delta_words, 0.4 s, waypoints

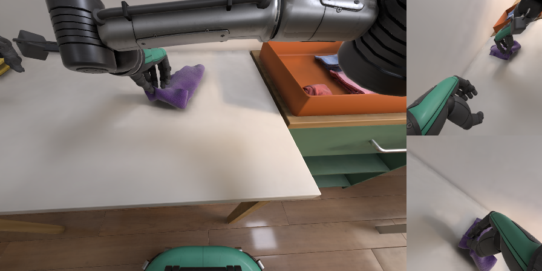R -134 227 330, 2 97 24, 5 -24 97, 0, tips 18 37 124, 22 52 126, 9 51 127, -13 47 121, -27 49 109. L -404 158 269, 8 99 12, -52 15 -84, 40, tips 15 -20 124, 21 -74 125, 4 -74 125, -13 -75 122, -28 -77 109. Base. Head 0 32. Camera 1085, 0 81 59, 100 0 0

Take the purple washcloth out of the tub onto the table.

R left 15 down 15 near 30 tipnear 2 cw 5t502534483i497480490m496487493r500501500l500500500 L down 1 tipaway 0 open 1t500501500i500500500m501500500r500500500l500500500 B500500500 E502500
